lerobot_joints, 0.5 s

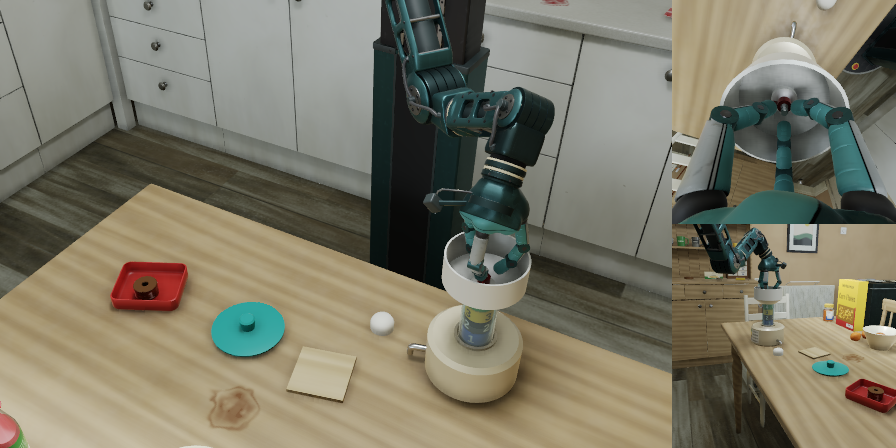R joints -56 32 86 -31 -92 -134, 407 383 244, 0 0 -100, -100 -3 0, 22, tips 0 -19 152, 16 9 153, -17 10 153. Torso joints 766. Camera 1232 670 1009, -64 -44 -63, -56 83 -1
{"j1.pos": -56.1, "j2.pos": 32.5, "j3.pos": 85.9, "j4.pos": -31.5, "j5.pos": -92.0, "j6.pos": -134.4, "grip.pos": 15, "thumb_x.pos": 0.0, "thumb_y.pos": -19.0, "thumb_z.pos": 151.8, "index_x.pos": 16.0, "index_y.pos": 9.3, "index_z.pos": 152.5, "middle_x.pos": -17.2, "middle_y.pos": 9.9, "middle_z.pos": 152.7, "t1.pos": 766.3}

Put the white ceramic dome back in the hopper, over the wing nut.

{"j1.pos": -52.6, "j2.pos": 32.0, "j3.pos": 101.9, "j4.pos": -30.5, "j5.pos": -103.6, "j6.pos": -145.3, "grip.pos": 35, "thumb_x.pos": 0.0, "thumb_y.pos": -34.0, "thumb_z.pos": 152.7, "index_x.pos": 30.1, "index_y.pos": 17.0, "index_z.pos": 152.3, "middle_x.pos": -29.2, "middle_y.pos": 16.9, "middle_z.pos": 152.7, "t1.pos": 766.2}
